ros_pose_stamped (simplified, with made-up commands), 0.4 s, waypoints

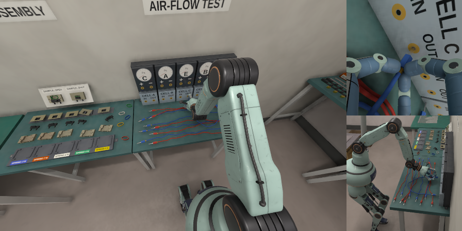R 631 -33 46, 88 -7 -46, 23 -79 56, 7, tips 0 -14 133, 8 4 131, -10 6 133. Base. Head -10 54. Camera 46 197 693, 58 -10 -81, -17 -98 0
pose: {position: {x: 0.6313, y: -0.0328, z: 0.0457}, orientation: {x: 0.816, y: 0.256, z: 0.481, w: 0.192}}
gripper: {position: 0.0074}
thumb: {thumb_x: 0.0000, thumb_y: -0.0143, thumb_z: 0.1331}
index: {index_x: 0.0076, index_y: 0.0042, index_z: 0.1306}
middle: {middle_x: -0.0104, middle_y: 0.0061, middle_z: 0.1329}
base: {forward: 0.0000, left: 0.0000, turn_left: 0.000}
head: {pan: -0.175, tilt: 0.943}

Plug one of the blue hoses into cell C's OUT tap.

pose: {position: {x: 0.6345, y: -0.0324, z: 0.0464}, orientation: {x: 0.793, y: 0.273, z: 0.498, w: 0.221}}
gripper: {position: 0.0000}
thumb: {thumb_x: 0.0000, thumb_y: -0.0084, thumb_z: 0.1290}
index: {index_x: 0.0026, index_y: 0.0012, index_z: 0.1275}
middle: {middle_x: -0.0024, middle_y: 0.0011, middle_z: 0.1268}
base: {forward: 0.0001, left: 0.0000, turn_left: 0.000}
head: {pan: -0.177, tilt: 0.940}
